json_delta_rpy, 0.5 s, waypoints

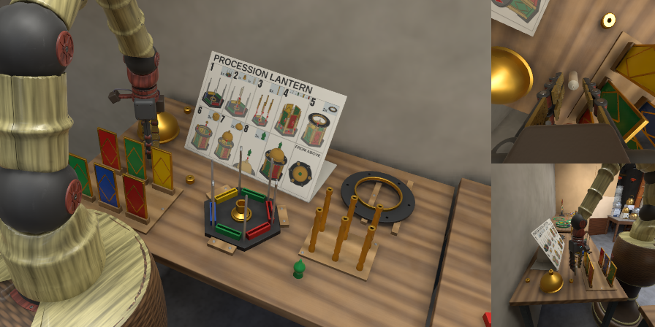R 502 248 72, -1 0 -100, -77 -64 1, 36. Base. Camera -234 -559 929, 64 42 -65, 58 -81 4

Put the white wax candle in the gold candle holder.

{"arm": {"position": {"x": -0.2, "y": -0.2, "z": -8.8}, "rotation": {"roll": 0.3, "pitch": 0.0, "yaw": 0.2}}, "base": {"forward": 0.0, "left": 0.1, "turn_left": 0.0}}
